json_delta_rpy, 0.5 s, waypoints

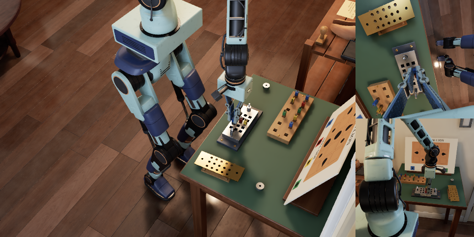R 423 -94 59, 1 1 -100, -99 -11 -1, 9. Base. Camera 919 -888 1163, -45 47 -76, 77 63 -6

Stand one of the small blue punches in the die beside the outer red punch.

{"arm": {"position": {"x": 0.0, "y": -0.2, "z": -10.6}, "grip": 0.00}, "base": {"forward": -0.1, "left": 0.1, "turn_left": 0.0}}
